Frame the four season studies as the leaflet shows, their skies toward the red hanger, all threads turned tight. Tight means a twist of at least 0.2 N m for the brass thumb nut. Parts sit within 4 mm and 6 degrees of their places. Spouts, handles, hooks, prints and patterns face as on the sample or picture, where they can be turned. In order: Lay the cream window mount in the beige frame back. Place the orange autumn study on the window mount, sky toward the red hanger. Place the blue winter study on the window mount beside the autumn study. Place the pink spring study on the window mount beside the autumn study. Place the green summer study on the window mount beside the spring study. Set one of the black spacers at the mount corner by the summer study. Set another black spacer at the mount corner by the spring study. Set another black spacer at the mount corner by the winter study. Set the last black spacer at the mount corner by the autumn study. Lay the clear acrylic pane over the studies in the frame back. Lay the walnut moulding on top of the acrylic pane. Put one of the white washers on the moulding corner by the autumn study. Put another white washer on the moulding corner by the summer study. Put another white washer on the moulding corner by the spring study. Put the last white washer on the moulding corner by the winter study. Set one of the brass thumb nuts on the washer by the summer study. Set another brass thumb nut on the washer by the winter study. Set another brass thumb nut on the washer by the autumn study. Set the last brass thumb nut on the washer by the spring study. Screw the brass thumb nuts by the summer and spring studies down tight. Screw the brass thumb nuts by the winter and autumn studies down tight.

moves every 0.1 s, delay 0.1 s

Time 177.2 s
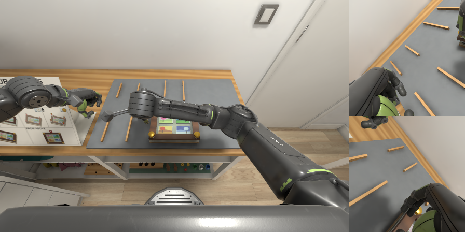C554 R470615331505600503469499595029t515525624i523568625m506569626r490540566l479539560e551587305 L419608334500600500476500403014t517474606i517433608m506456574r490460566l479461560e369553249 E500554

hold
R500498498e497502501 L501497498e500504499
R501498499e497505502 Le500508499
Re497506503 Le500511499
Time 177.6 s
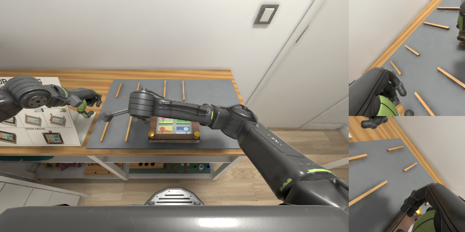C554 R470614331505600503468498595029t515525624i523568625m506569626r490540566l479539560e550587305 L418607334500600500476500403014t517474606i517433608m506456574r490460566l479461560e369553249 E500554

Re496507504 Le500512499
Re495508504 Le500514500
Re495509504 L501498499e500516500
Re495509504 Le500517501
